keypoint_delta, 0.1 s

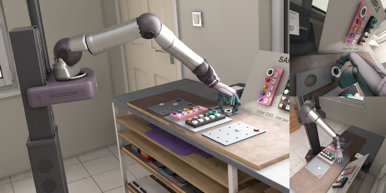R 314 601 1666, 0 100 0, 97 0 -24, 30, tips 16 25 124, 23 70 125, 7 70 125, -9 40 61, -20 39 55. Base. Camera 639, -3 29 96, 99 10 0

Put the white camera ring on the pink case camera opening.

R500500500514501496485501503t500508498i500498500m500495498r500500498l500500498
